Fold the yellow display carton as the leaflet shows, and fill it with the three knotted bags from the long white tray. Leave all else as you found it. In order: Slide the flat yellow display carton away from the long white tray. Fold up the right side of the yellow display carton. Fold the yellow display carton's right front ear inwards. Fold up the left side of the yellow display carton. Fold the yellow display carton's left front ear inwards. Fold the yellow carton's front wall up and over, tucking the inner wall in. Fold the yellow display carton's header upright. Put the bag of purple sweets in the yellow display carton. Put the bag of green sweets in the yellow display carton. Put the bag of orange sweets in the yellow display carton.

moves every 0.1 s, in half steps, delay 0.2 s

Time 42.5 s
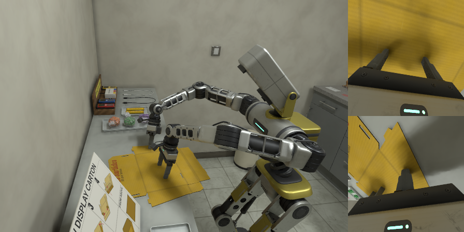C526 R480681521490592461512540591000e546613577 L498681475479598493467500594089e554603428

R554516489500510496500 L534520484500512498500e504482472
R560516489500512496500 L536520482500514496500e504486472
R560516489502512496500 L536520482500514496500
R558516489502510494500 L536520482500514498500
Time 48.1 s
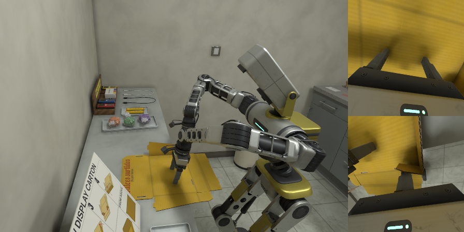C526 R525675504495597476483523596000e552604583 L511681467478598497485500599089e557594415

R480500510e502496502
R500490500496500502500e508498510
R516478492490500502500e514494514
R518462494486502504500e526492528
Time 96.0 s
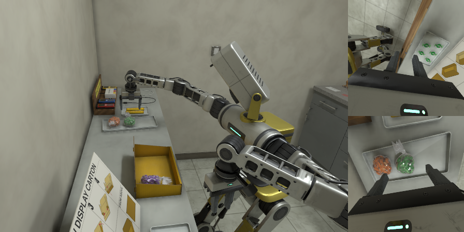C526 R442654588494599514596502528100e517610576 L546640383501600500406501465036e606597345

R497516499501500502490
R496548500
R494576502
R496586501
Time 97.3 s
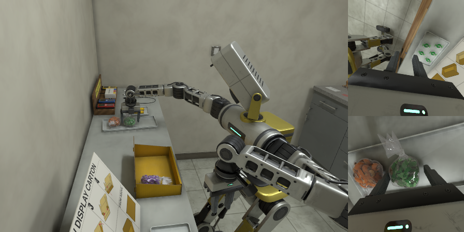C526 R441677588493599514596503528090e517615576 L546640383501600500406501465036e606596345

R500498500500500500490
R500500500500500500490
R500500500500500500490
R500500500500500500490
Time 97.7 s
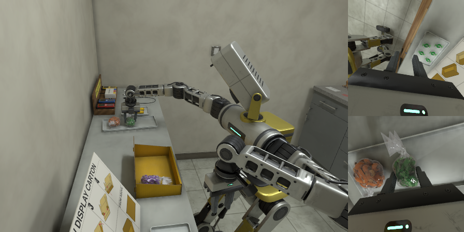C526 R441677588493599514596503528052e517615576 L546640383501600500406501465036e606596345

R500500500500500500490
R500500500500500500490
R500500500500500500490
R500500500500500500490
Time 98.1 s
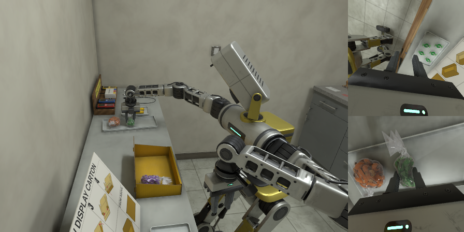C526 R441677588493599514596503528034e517615576 L546640383501600500406501465036e606596345

hold
hold
hold
hold
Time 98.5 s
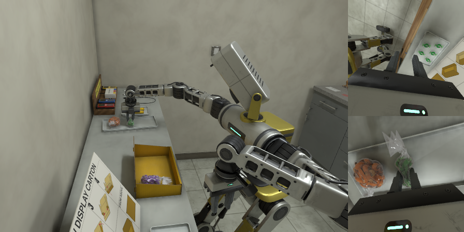C526 R441677588493599514596503528020e517615576 L546640383501600500406501465036e606596345

hold
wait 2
R500474500
R500444500
R500416500
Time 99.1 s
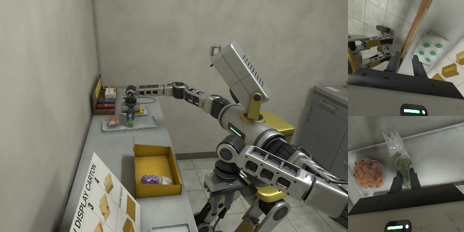C526 R441676588493599514596503528020e517615576 L546640383501600500406501465036e606596345

R504404494500498500500
R518414463500486500500
R535434430502472499500
R545458407502464499500
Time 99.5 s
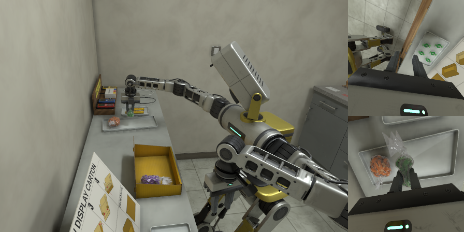C526 R442658587492599514595503530020e518611577 L546640383501600500406501465036e606596345

R551476394502462499500
R556490390500462500500
R556494390500460500500
R554498391499460498500
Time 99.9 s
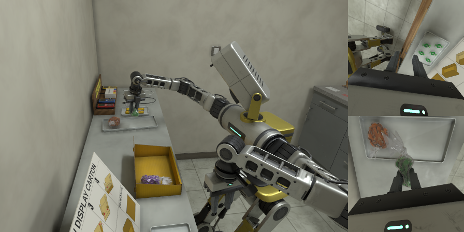C526 R452650566488598513584503554020e524611582 L546640383501600500406501465036e606596345

R553500389499462498500
R555502388501462497500e487490490
R556500390501462497500e481484486
R553500389499462498500
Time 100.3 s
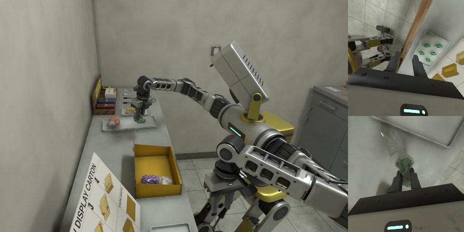C526 R464649543485598510565502576020e526612583 L546640383501600500406501465036e606596345

R553502389499462498500
R553504389499460498500
R553504389500460500500
R552504391500462500500e453472447
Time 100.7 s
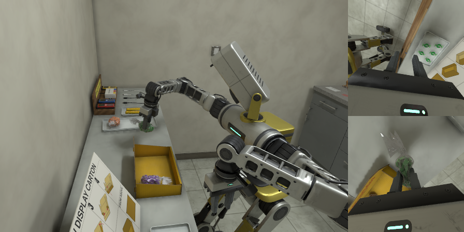C526 R474649522483598507544501590020e520609578 L546640383501600500406501465036e606596345

R552504391499462498500
R552506391499462498500
R552510391500462500500
R550512392500462500500
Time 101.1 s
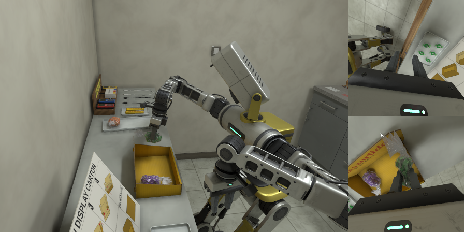C526 R487650495482598502512501599020e510603567 L546640383501600500406501465036e606597345

R548514399500464500500
R529508437500478500500
R509502479
hold
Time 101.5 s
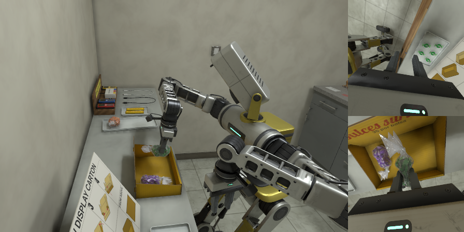C526 R497653473482598498485500599020e499600548 L546640383501600500406501465036e606597345

hold
hold
R500500500
Re502492499
hold
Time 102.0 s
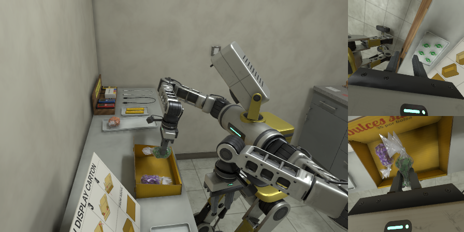C526 R497653472482598497484500599020e498600545 L546640383501600500406501465036e606597345

hold
hold
hold
hold
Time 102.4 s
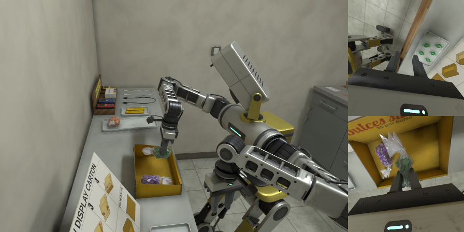C526 R497653472482598497484500599019e499599545 L546640383501600500406501465036e606596345

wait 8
R489534500
R478570500
R484588502
R494584500
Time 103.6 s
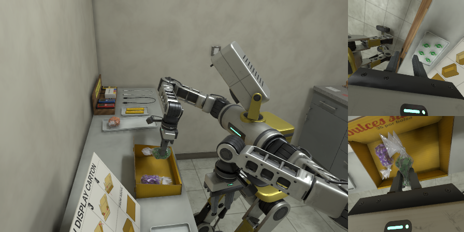C526 R497655472482598497484500599019e498600545 L546640383501600500406501465036e606596345

R502566499
R502546499
R500524500
R500506500
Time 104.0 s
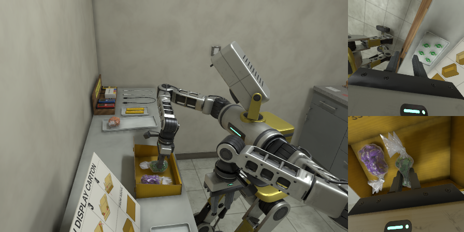C526 R494672472482598497484500599019e497609545 L546640383501600500406501465036e606596345

hold
hold
hold
hold
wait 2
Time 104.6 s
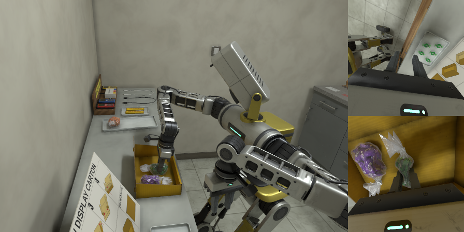C526 R495676472482598497484500599019e496611545 L546640383501600500406501465036e606596345

R500498500
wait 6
R500500500500500500540
hold
hold
hold
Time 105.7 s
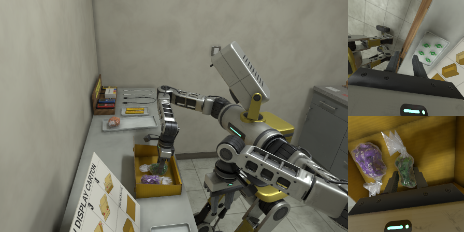C526 R494676472482598497484500599055e496611545 L546640383501600500406501465036e606596345

R500494500
R500470500
R500442500e505466502
R500418500
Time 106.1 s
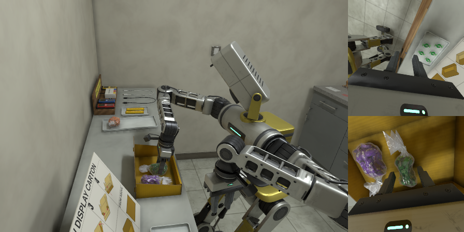C526 R495675472482598497484500599059e496611545 L546640383501600500406501465036e606596345

R497404508500504500505
R481414550501518504500
R466438593503532507504
R457464614504536509500
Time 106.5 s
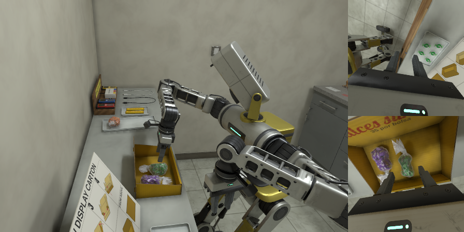C526 R494659473482598497485500599064e498602546 L546640383501600500406501465036e606596345

R451482616504536509504
R449492615504536509500e554516578
R446496614504536511504e552520567
R441496612504536511500e547522553
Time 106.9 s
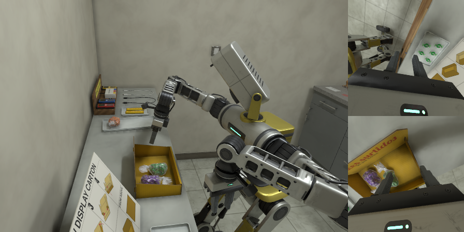C526 R484649498475597505514498599072e508603564 L546640383501600500406501465036e606596345

R437498607504536509504e540520542
R431498603502536510500e534518532
R426498602504536511504e523514521
R421498600504538511500e510510509
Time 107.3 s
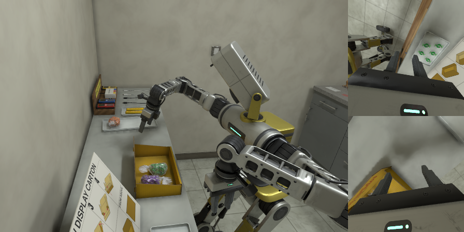C526 R471648522471595515540498591080e518607577 L546640383501600500406501465036e606596345

R420500596504536511504e503504503
R417500595503536512500
R416500593503536512504
R416504591504536511500
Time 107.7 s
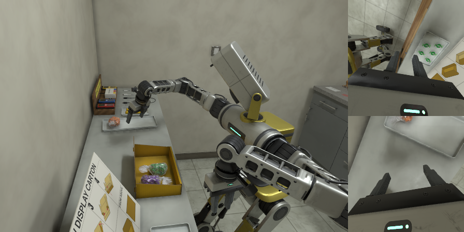C526 R454648544469592525564500577088e522609580 L546640383501600500406501465036e606596345

R413506590504536511504
R413510590504534511500
R414512588503534512504
R425516577502530510500
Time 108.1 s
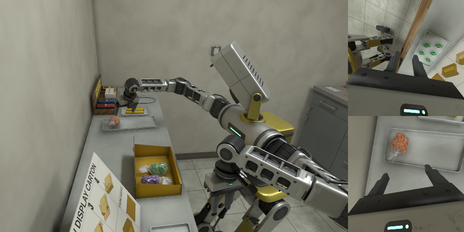C526 R436649565471589535583504556096e518609576 L546640383501600500406501465036e606597345

R436518562504526509500
R445516552503522507500
R464510529502512506500
hold
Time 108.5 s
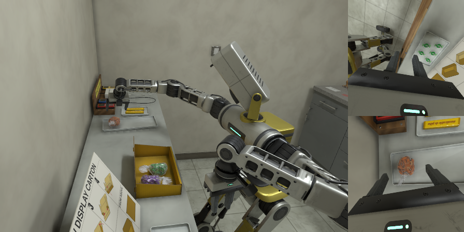C526 R421653581475587543593509536100e508609566 L546640383501600500406501465036e606597345

hold
hold
R497500499
hold
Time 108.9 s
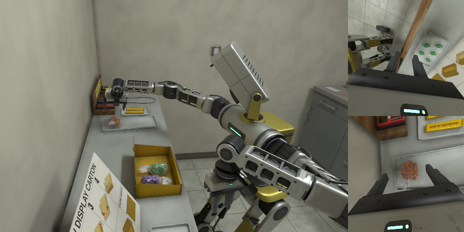C526 R418654584475586544594510533100e504610560 L546640383501600500406501465036e606597345

R502520495500500500490
R508552488
R509578490
R504586494
R501576497
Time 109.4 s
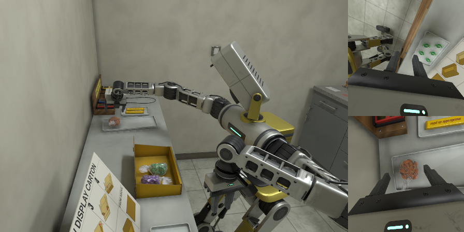C526 R418657583475586544594510533090e505612561 L546640383501600500406501465036e606597345

R499556498e493514494
R500534500
R500514500
hold
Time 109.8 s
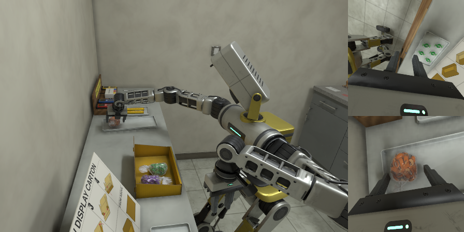C526 R419675582475586545594510533090e504617561 L546640383501600500406501465036e606596345

hold
R500498500500500500460
R500498500500500500460
R500498500500500500460
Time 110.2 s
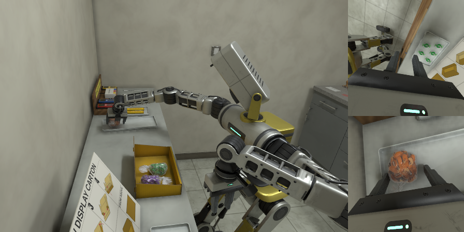C526 R419677582475586544594510533090e504618561 L546640383501600500406501465036e606596345

R500500500500500500490
R500500500500500500490
R500500500500500500490
R501500502500500500490
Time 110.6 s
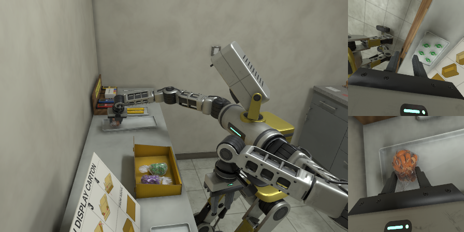C526 R419676582475586544594510533040e504617561 L546640383501600500406501465036e606596345

R501500502500500500490
R500500500500500500490
hold
hold
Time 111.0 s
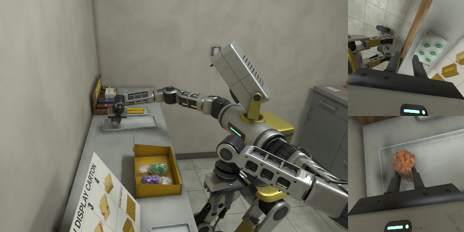C526 R419676582474586544594510533030e504617561 L546640383501600500406501465036e606596345

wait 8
R500502500
hold
hold
hold
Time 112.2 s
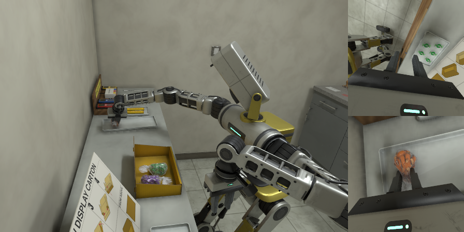C526 R419677582474586545594510533022e504617561 L546640383501600500406501465036e606596345

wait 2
R500474500
R500446500
R500418500
R505404496500498500500
R526410473499486496500
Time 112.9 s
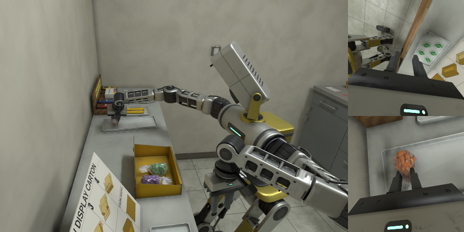C526 R419671582475586544594510533022e505615562 L546640383501600500406501465036e606596345

R552430447499472492500
R572456431498462490500
R582478418497458488500
R584490413497458486500
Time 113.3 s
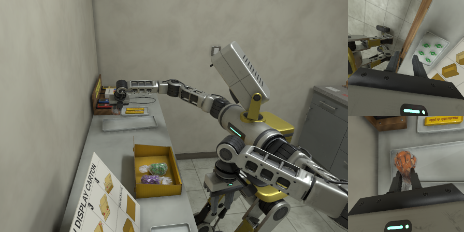C526 R425653576472587541590508543022e510609569 L546640383501600500406501465036e606596345

R584494413497460486500
R582498414497460488500
R581500412497458488500
R581502410495458487500
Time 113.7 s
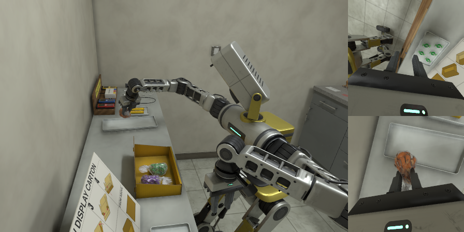C526 R443649558469590530573502569022e521610579 L546640383501600500406501465036e606596345

R578502409495460487500
R575502406497458486500e496490495
R573502402497458486500e487486490
R567504398497458486500e478482483
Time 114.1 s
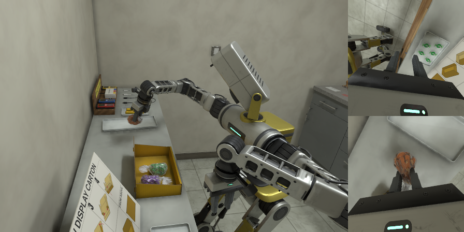C526 R460649539469593518548499588022e524611582 L546640383501600500406501465036e606596345

R560508395497458486500e464482469
R551508390496460489500e456480459
R544510388496460489500
R538512388497458486500
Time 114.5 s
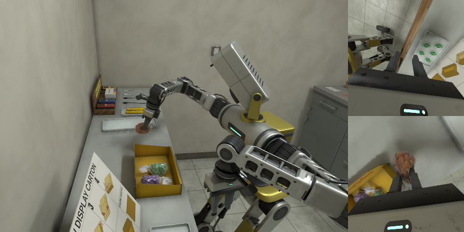C526 R474649518473596508518497598022e520608578 L546640383501600500406501465036e606596345

R531514393497462488500
R519510434497476493500
R506502478
R500498500
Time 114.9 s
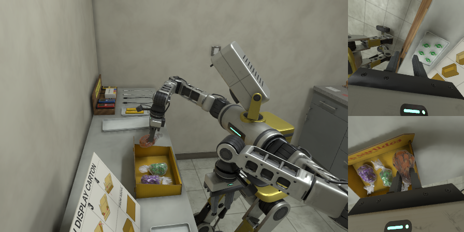C526 R482652496480598500491499600022e508604565 L546640383501600500406501465036e606596345

hold
hold
hold
hold
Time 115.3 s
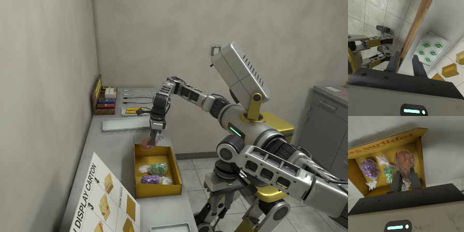C526 R484653491483598497484500599022e507604563 L546640383501600500406501465036e606596345

hold
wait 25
R499534486
R499570475500498500500
R499588481e485522484
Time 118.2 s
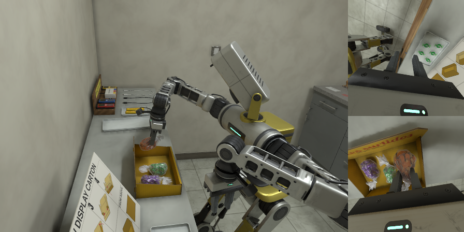C526 R484653491482598497484500599022e507604563 L546640383501600500406501465036e606596345

R500586494
R501568502
R501546502
R500522500
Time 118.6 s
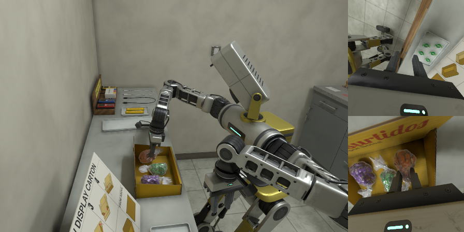C526 R483667487483598497483500599022e504608560 L546640383501600500406501465036e606596345

hold
hold
hold
hold
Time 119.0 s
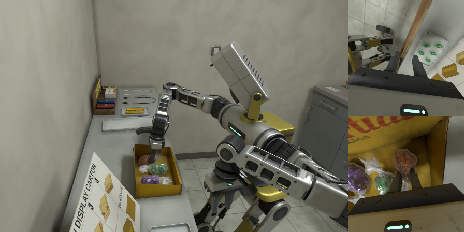C526 R484676487482598497483500599022e503611560 L546640383501600500406501465036e606596345

R498500501500500500538
hold
hold
hold
R502490499
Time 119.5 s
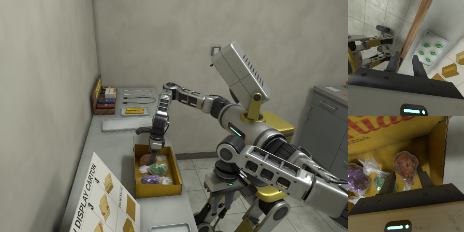C526 R483676487482598497483500599060e503611560 L546640383501600500406501465036e606596345

R502464499
R500434500
R500410500
R510398503500500500507
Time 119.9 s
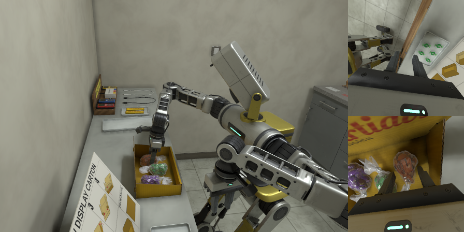C526 R483672487482598497483500599060e504610560 L546640383501600500406501465036e606596345

R533396508e515458511
R555404515500500500507e520458513
R570418520e521466515
R582432522502500499507e521472520
